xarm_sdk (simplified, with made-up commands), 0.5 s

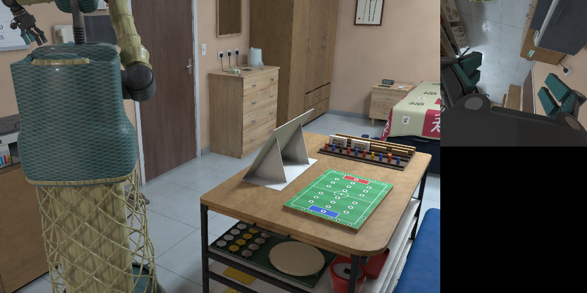R 501 332 569, 27 -27 -92, 69 72 -1, 112. Base. Camera -1620 -431 749, 94 -7 -34, -8 -100 -1
arm.set_servo_cartesian([500.7, 331.6, 568.7, -179.5, 22.7, 136.4])
arm.set_gripper_position(849)
base.move(0.0, 0.0, 0.0)

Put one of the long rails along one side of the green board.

arm.set_servo_cartesian([501.4, 331.0, 568.5, -179.5, 22.7, 136.4])
base.move(159.4, -22.5, -16.6)
